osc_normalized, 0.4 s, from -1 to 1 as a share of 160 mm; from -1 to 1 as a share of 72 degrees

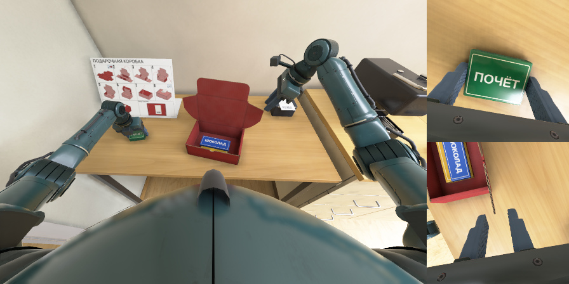R 556 -212 1027, 17 34 -92, 96 -26 8, 28. L 586 390 816, 22 4 -97, 17 -99 0, 79. Base. Head 0 52. Camera 104 0 1371, 62 0 -79, 0 -100 0

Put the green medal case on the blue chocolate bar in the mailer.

[0.000, 0.000, 0.000, 0.000, 0.000, 0.000, 0.49, 0.000, -0.001, -0.003, 0.000, 0.000, 0.000, -0.35, 0.000, 0.000, 0.000, 0.000, 0.000]
